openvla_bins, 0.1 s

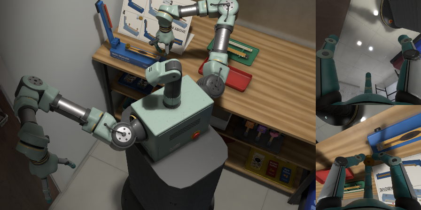R 36 -275 1768, 0 59 81, -21 -79 58, 21, tips 0 -17 146, 17 9 146, -17 9 146. L -376 257 1219, -1 59 80, 82 -45 34, 142, tips 0 82 147, 71 -41 147, -71 -41 147. Camera 2187, 1 -59 -80

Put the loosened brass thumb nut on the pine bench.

137 136 134 128 151 159 11 128 128 128 128 128 128 128 128 128 128 128 128 128 128 128 255 128 128 128 128 128 128 128 128 128
